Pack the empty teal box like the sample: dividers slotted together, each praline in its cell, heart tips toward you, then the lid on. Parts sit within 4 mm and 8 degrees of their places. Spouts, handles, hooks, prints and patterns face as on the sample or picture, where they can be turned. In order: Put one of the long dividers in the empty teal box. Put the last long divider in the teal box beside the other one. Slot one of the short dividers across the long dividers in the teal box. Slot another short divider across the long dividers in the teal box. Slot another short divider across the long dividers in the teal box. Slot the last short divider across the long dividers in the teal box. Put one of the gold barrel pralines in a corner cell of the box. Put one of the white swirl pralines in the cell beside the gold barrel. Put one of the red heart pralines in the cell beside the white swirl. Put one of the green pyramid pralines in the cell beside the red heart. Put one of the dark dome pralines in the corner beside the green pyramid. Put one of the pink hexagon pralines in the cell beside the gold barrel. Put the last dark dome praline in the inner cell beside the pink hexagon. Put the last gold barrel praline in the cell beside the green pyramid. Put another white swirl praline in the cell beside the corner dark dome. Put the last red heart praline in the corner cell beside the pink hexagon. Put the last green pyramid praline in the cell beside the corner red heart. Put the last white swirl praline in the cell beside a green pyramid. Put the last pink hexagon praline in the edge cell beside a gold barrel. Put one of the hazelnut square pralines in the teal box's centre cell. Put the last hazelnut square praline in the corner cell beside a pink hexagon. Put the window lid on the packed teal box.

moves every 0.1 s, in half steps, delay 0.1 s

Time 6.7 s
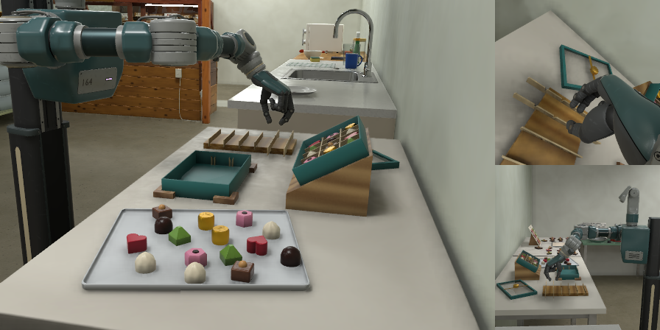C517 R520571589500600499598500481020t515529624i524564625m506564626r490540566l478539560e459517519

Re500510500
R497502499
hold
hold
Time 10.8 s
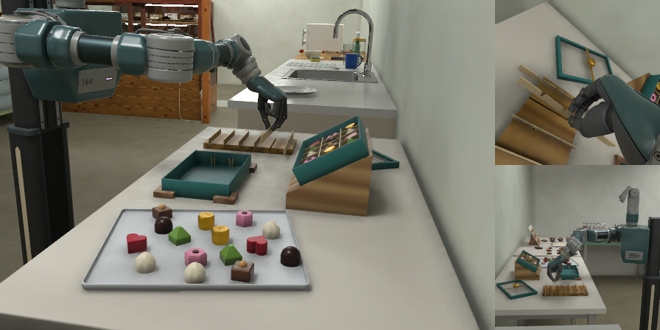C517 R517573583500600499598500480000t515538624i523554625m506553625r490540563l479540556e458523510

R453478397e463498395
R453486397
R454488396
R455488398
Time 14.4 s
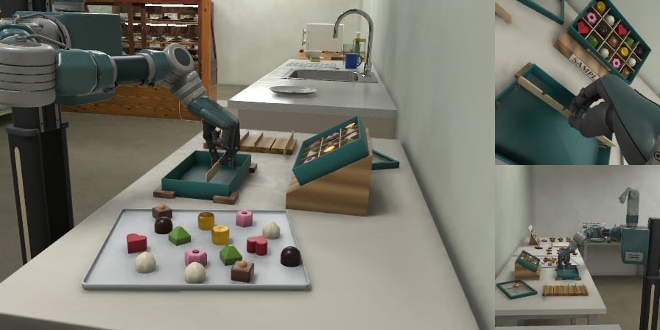C517 R486576511499600498599501487000t515538624i523554625m506553625r490540563l479540556e410525449

R499500503
hold
hold
R498506501
R498514501
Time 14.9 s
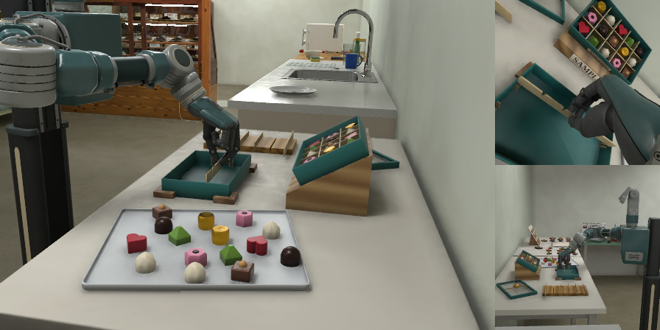C517 R486577511499600498599501487000t515538624i523554625m506553625r490540563l479540556e411525449

R498518501
R499516503
R499516503
R499516503
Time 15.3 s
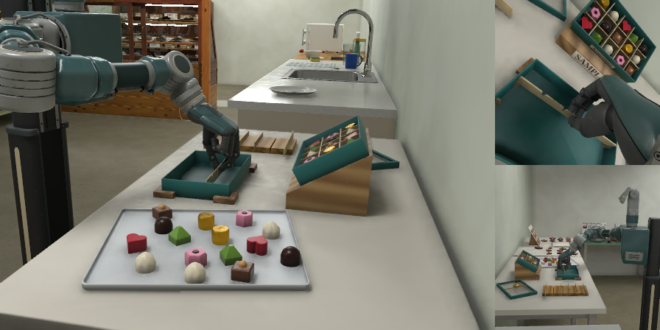C517 R486580511499600498599501487000t515538624i523554625m506553625r490540563l479540556e410527449

R499514503
R499512503
hold
hold
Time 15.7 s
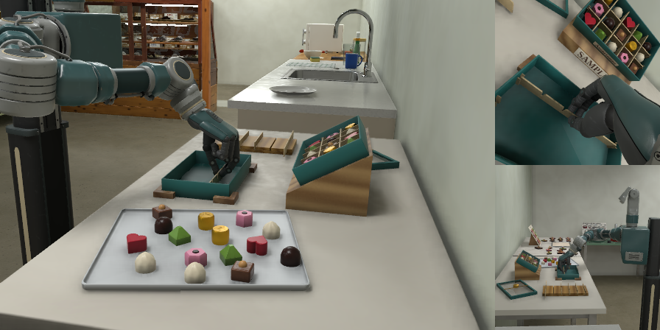C517 R486583511499600498599501487000t515538624i523554625m506553625r490540563l479540556e410529449

hold
Rt500501500m500499500
Rt500501500m500499500
Rt500499500i500501500m500501500
Rt500498500i500502500m500502500
Rt500497500i500503500m500503500
Rt500497500i500504500m500504500
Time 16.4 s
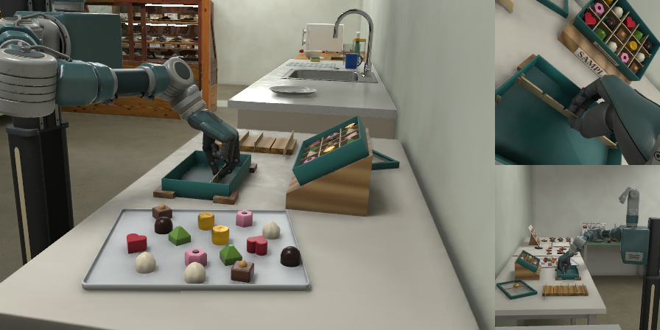C517 R486583511499600498599501487002t515537624i523555625m507554625r490540563l479540556e410529450

Rt500493500i500508501m500510500r500500502l500500502
Rt500495500
Rr500500502
Rr500500502l500500501
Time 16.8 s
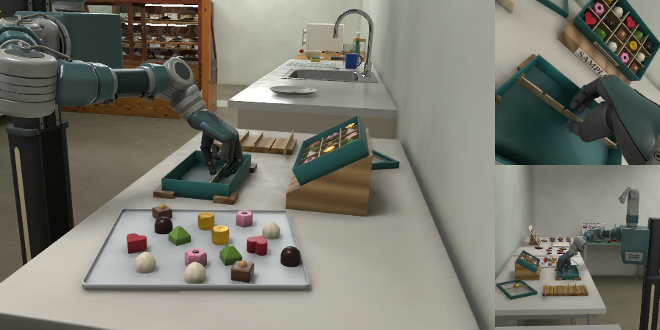C517 R486583511499600498599501487018t515530624i523563626m507564625r490540564l479540558e410529450

Rt500499500
hold
hold
hold
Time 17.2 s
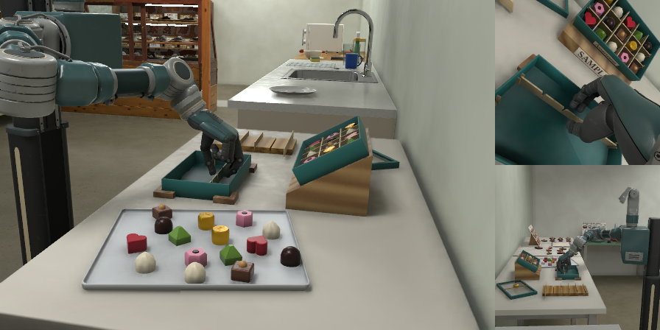C517 R486583511499600498599501487020t515530624i523564626m507564625r490540566l478540559e410529450

R499498503l500499501
R499496503
R499488503
R499478503
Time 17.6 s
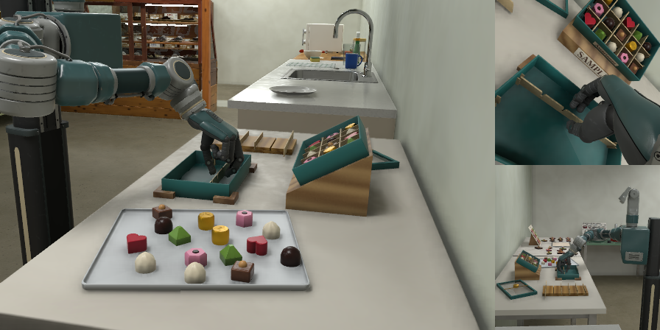C517 R486583511499600498599501487020t515529624i523564626m507564625r490540566l478539560e410529450

R504466514
R516458532
R532458558498502501500
R547466579
